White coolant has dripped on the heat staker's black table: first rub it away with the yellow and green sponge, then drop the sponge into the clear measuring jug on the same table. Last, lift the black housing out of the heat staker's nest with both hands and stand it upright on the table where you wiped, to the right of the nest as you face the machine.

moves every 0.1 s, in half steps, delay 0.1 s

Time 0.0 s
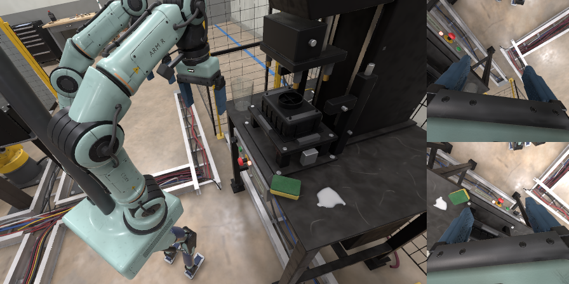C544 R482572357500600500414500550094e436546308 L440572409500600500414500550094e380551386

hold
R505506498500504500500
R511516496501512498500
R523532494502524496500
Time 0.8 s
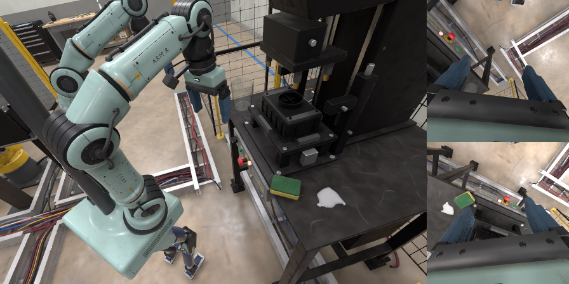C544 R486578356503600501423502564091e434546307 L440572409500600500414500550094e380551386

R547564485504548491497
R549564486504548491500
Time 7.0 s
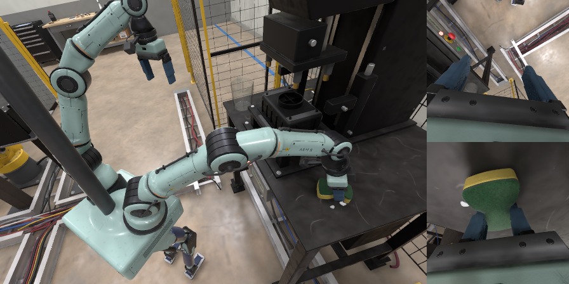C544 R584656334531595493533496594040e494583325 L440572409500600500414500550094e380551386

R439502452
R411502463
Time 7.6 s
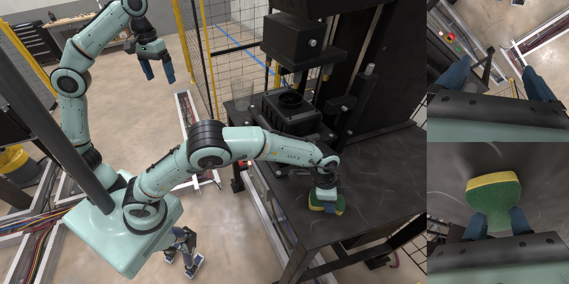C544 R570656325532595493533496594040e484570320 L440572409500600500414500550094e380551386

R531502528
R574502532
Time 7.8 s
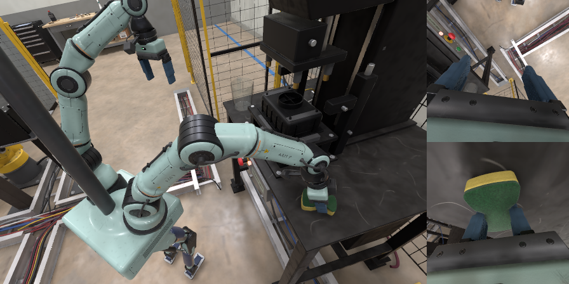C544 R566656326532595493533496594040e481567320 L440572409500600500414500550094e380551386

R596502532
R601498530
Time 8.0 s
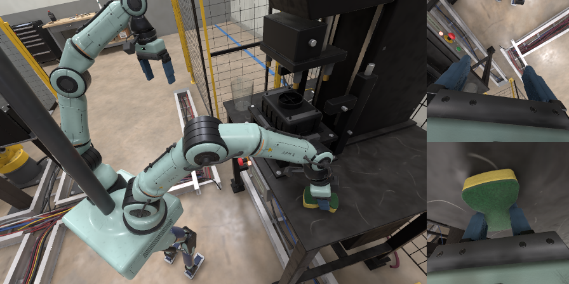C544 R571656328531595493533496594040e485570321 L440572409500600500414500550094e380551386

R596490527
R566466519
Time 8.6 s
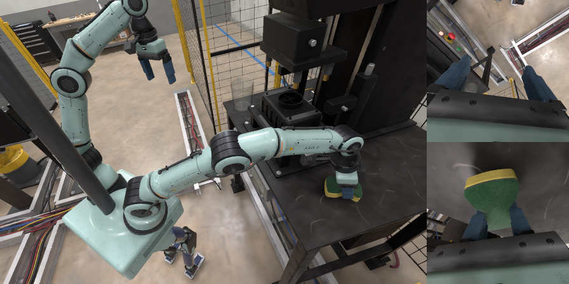C544 R587649333531595493533496594040e495585326 L440572409500600500414500550094e380551386

R498480499
hold
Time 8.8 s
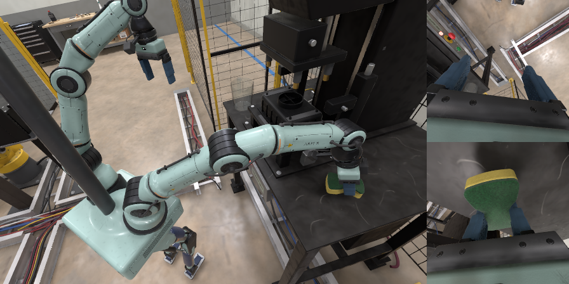C544 R587644333531595493533496594040e495584326 L440572409500600500414500550094e380551386

hold
hold
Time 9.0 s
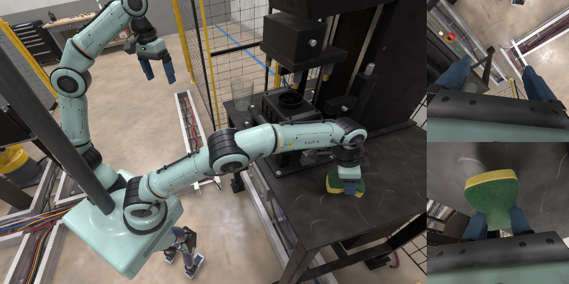C544 R587643333531595493533496594040e495583326 L440572409500600500414500550094e380551386

R486484506503494499500
R466468515505486498500
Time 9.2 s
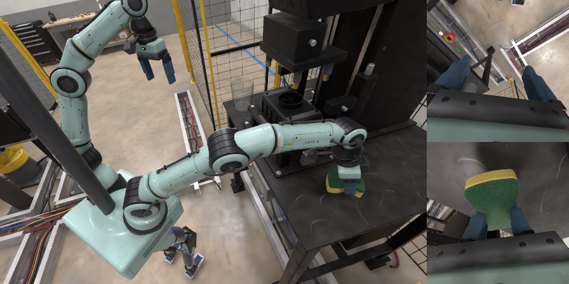C544 R587643333531595493533496594040e495583326 L440572409500600500414500550094e380551386

R438442525508476497500
R416422534513468497500
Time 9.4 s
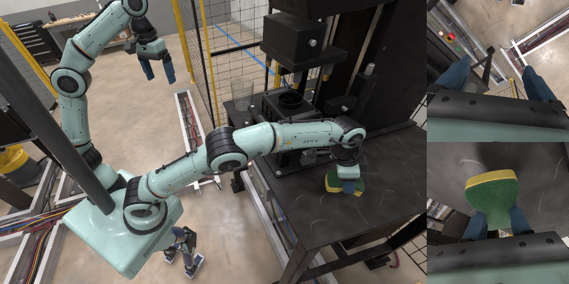C544 R585642334532595495530495595040e493580325 L440572409500600500414500550094e380551386

R403410539515462496500
R397406541515460496500
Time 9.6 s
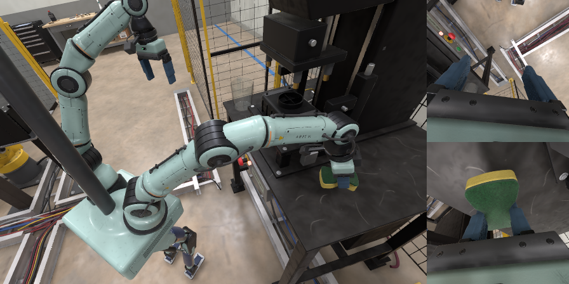C544 R579636336533594500522492597040e487572323 L440572409500600500414500550094e380551386

R395404542515460496500
R394404544514460498500
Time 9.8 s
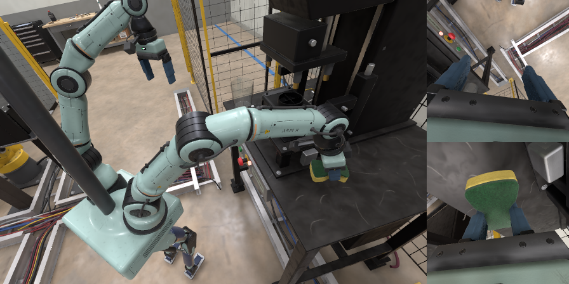C544 R571628339534594508511487599040e478564321 L440572409500600500414500550094e380551386

R394404548514458498500
R396408553516458499500
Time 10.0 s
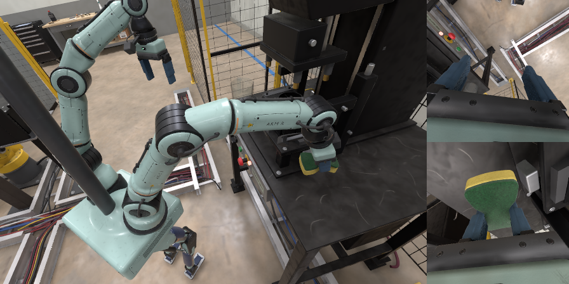C544 R562620343533593516500483599040e470557319 L440572409500600500414500550094e380551386

R398412566517456497500
R402416577517454497500
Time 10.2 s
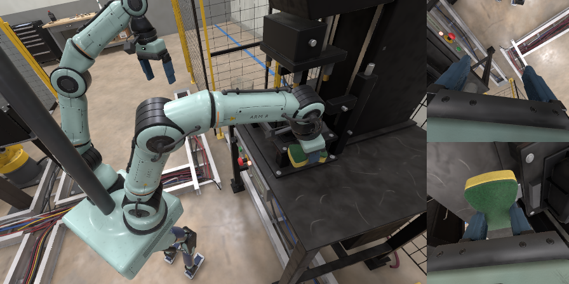C544 R554613347532592523489480597040e462553319 L440572409500600500414500550094e380551386

R409424594517454493500
R417432606517456488500
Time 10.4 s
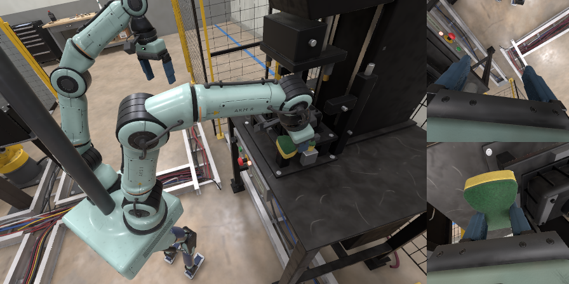C544 R546606352529590531476475594040e455550318 L440572409500600500414500550094e380551386

R428442618517458484500e451484505
R437452627517460479500
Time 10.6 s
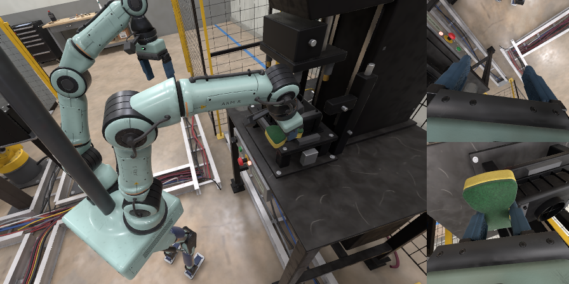C544 R539600361528588539464472589040e450548318 L440572409500600500414500550094e380551386

R449464635515462478500
R457474642513464478500
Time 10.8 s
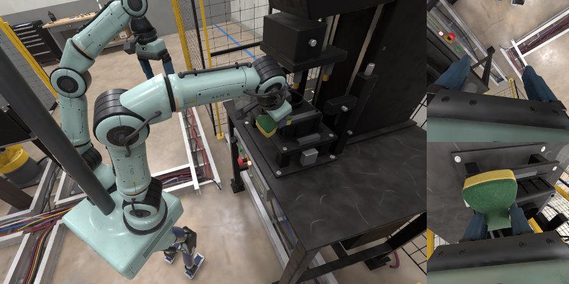C544 R533596371527584546453470583040e447547319 L440572409500600500414500550094e380551386

R464480645513464478500
R469484645515466478500
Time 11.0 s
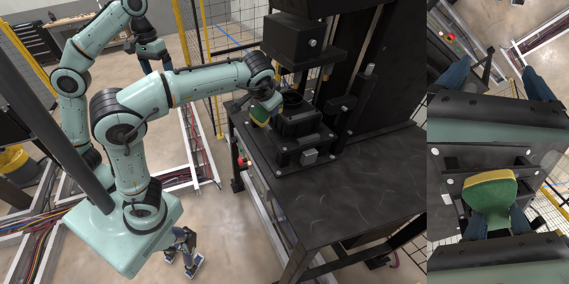C544 R529593382527581552442470576040e446547319 L440572409500600500414500550094e380551386

R470488646515466478500
R470488646515466478500
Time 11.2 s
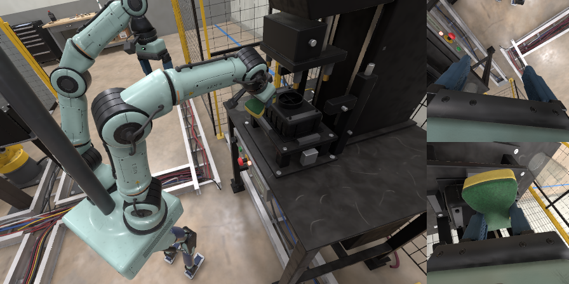C544 R527592394527577558433472569040e448547320 L440572409500600500414500550094e380551386

R470492648513464478500
R471494649516464477500
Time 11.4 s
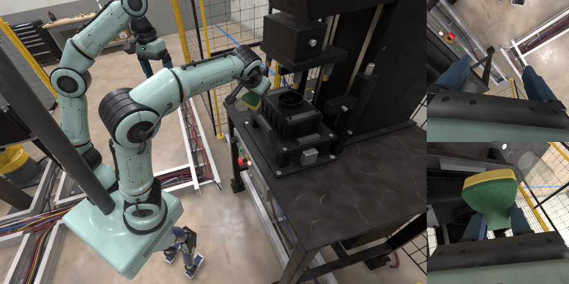C544 R524591406526573563426473561040e452548321 L440572409500600500414500550094e380551386

R474498648517464475500
R477504647520466474500
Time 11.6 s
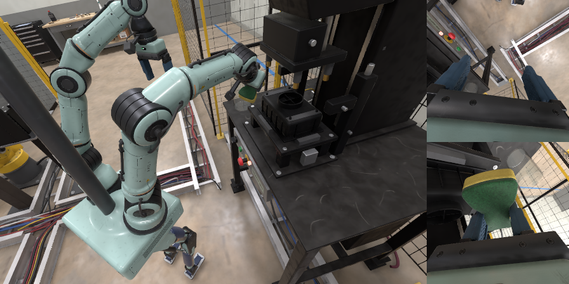C544 R522591418523569568418476552040e457550323 L440572409500600500414500550094e380551386

R481508647527474473500
R484514646534482472500
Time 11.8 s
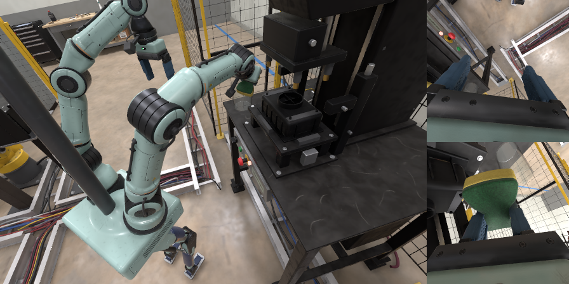C544 R520591430521564574412480542040e463553326 L440572409500600500414500550094e380551386

R487520643538486472500
R489526635540488473500
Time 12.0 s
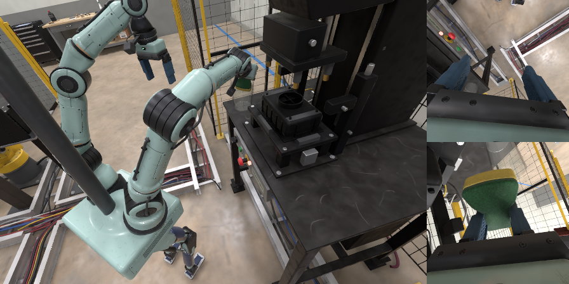C544 R519592441521556580408483535040e468556330 L440572409500600500414500550094e380551386

R495530629543490472500
R498534622543492472500
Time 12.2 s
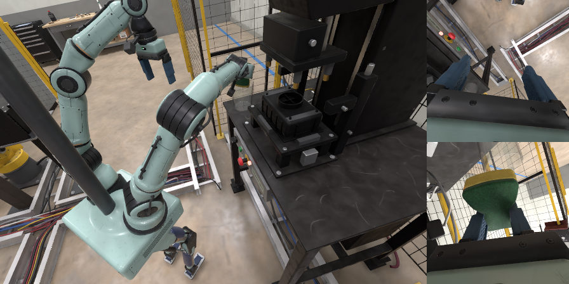C544 R517594453521546587405487530040e473560335 L440572409500600500414500550094e380551386

R497532610539492475500
R499528593533494478500
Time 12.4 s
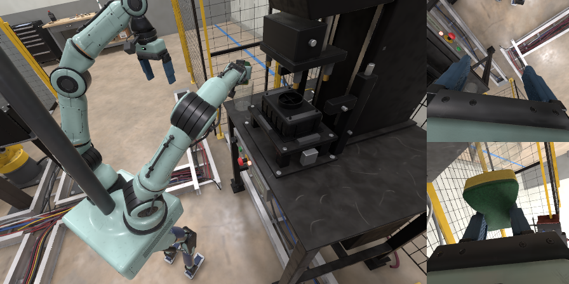C544 R517596463522533592404491526040e478566340 L440572409500600500414500550094e380551386

R500522573527494482500
R502518555520496486500
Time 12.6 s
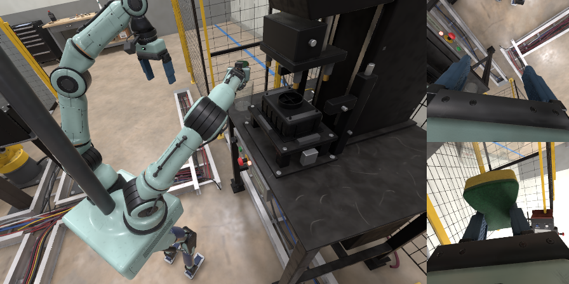C544 R516599472521523595403495523040e484573345 L440572409500600500414500550094e380551386

R502512532513498491500
hold
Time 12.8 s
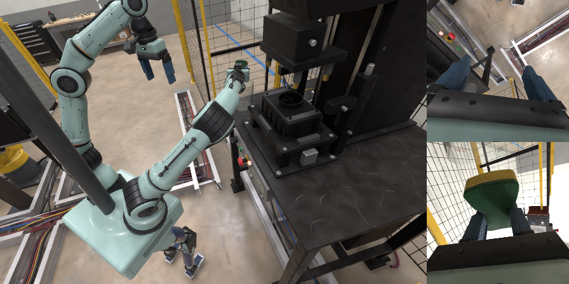C544 R516600477521516597402498521040e487578348 L440572409500600500414500550094e380551386

R500502504
hold
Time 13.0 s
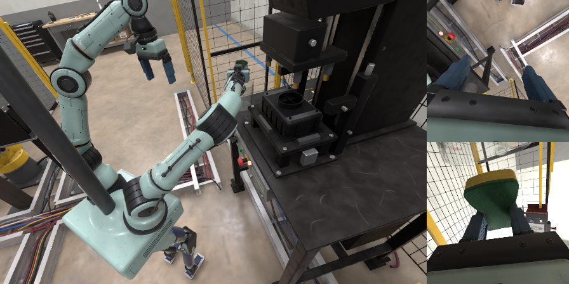C544 R517601479521513597402499521040e488581350 L440572409500600500414500550094e380551386

hold
R503514504
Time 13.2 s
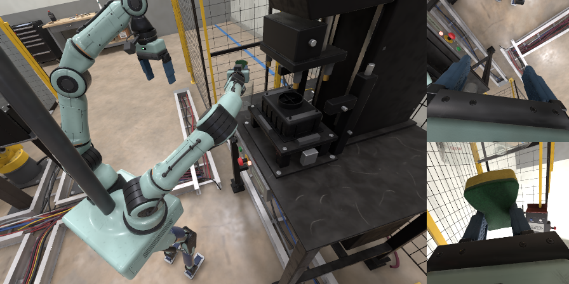C544 R517601479521512597402499521040e489581350 L440572409500600500414500550094e380551386

R503530508
R504554515
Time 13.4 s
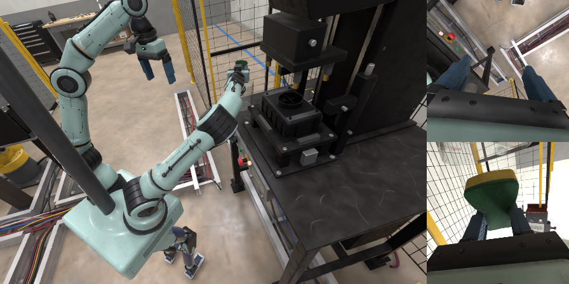C544 R517601479521512597402499521040e489581350 L440572409500600500414500550094e380551386

R504570520
R504568520
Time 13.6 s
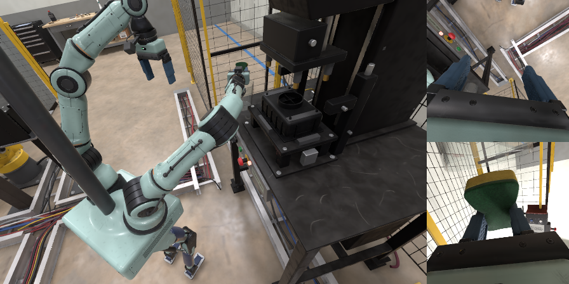C544 R517605480521512597402499521040e490584351 L440572409500600500414500550094e380551386

R504556515502500501540
R502534510500500500540
